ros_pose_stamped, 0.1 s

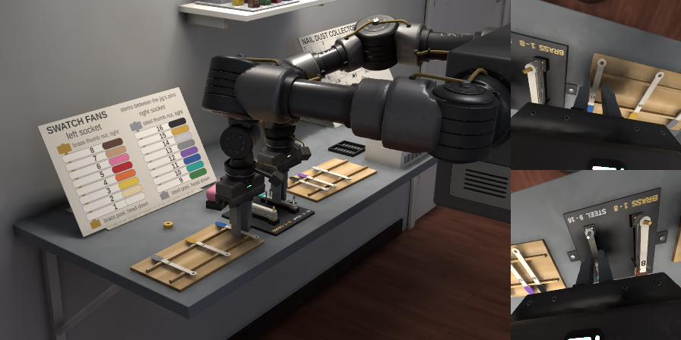R 586 -28 35, 0 0 -100, 5 100 0, 9. L 570 142 26, 1 0 -100, 5 100 0, 21. Base. Camera -303 1290 743, 55 -75 -37, -81 -59 0
right_pose: {position: {x: 0.5861, y: -0.0279, z: 0.0351}, orientation: {x: -0.026, y: -1.000, z: 0.000, w: 0.001}}
right_gripper: {position: 0.0093}
left_pose: {position: {x: 0.5704, y: 0.1420, z: 0.0262}, orientation: {x: 0.024, y: 1.000, z: -0.002, w: 0.003}}
left_gripper: {position: 0.0213}
base: {forward: 0.0000, left: 0.0000, turn_left: 0.000}

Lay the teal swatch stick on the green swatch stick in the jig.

right_pose: {position: {x: 0.5863, y: -0.0279, z: 0.0351}, orientation: {x: -0.026, y: -1.000, z: 0.000, w: 0.001}}
right_gripper: {position: 0.0214}
left_pose: {position: {x: 0.5699, y: 0.1415, z: 0.0259}, orientation: {x: 0.024, y: 1.000, z: -0.001, w: 0.003}}
left_gripper: {position: 0.0003}
